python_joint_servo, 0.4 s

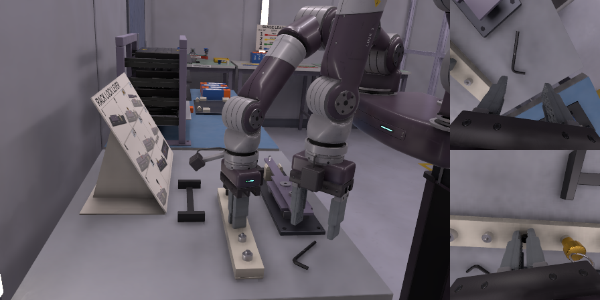R joints -37 68 11 55 0 47 -157, 480 132 34, -1 -1 -100, 24 -97 0, 12. L joints 12 26 26 116 1 11 30, 362 254 92, 0 0 -100, -69 73 0, 60. Torso joints 801. Base. Camera 603 834 419, -12 -94 -31, -99 11 5
right.servo_j([-0.653, 1.178, 0.200, 0.955, 0.000, 0.815, -2.735])
right.gripper.move(0.012)
left.servo_j([0.213, 0.461, 0.458, 2.020, 0.016, 0.197, 0.531])
left.gripper.move(0.060)
torso.move(0.801)
base.move(0.000, 0.000, 0.000)

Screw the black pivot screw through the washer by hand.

right.servo_j([-0.654, 1.146, 0.204, 0.978, 0.000, 0.821, -2.734])
right.gripper.move(0.000)
